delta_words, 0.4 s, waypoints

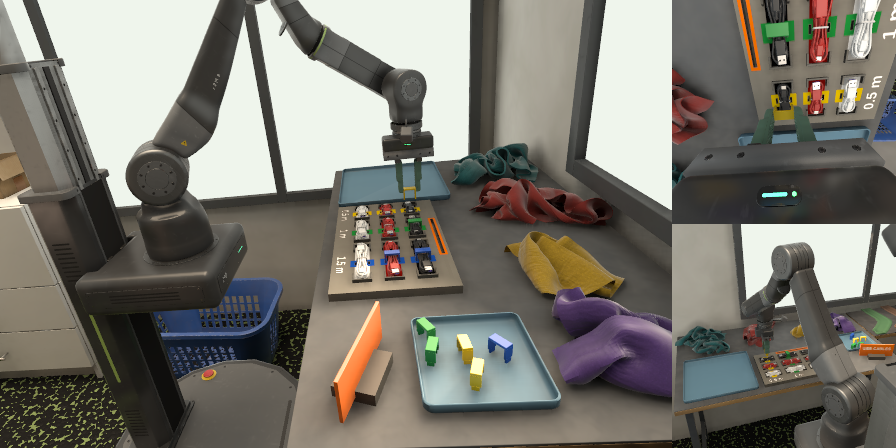R 132 357 955, 0 100 0, -100 0 5, 28. Base. Camera 433, -5 41 91, 99 11 0

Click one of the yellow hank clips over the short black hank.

R down 13 tipaway 0 close 28 B500500500
